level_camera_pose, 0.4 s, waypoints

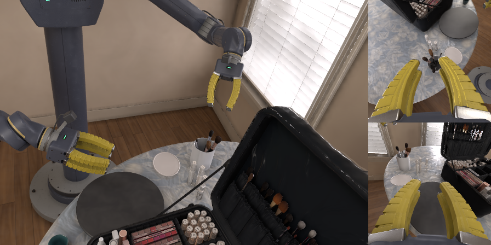R -120 597 579, 96 29 1, 2 -3 -100, 42. L 202 511 795, -14 73 -67, -96 7 28, 43. Camera 1505, 10 60 80, 99 -16 0
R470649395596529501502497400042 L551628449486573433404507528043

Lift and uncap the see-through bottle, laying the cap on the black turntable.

R485658402597524497497500400042 L548636426489584447403503524042
